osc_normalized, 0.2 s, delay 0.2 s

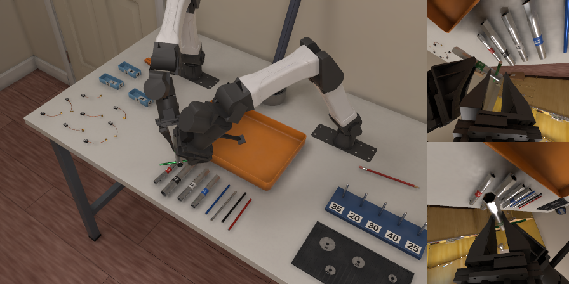R 443 -68 87, 39 52 -76, -72 68 10, 17. L 467 7 106, 25 -55 -79, 70 67 -24, 28. Camera 1043 481 958, -56 -39 -73, -58 82 0

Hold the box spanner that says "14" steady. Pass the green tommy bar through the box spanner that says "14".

[0.002, -0.017, -0.006, -0.003, 0.012, -0.047, 0.80, -0.075, 0.100, 0.151, 0.002, -0.002, -0.006, 0.26]
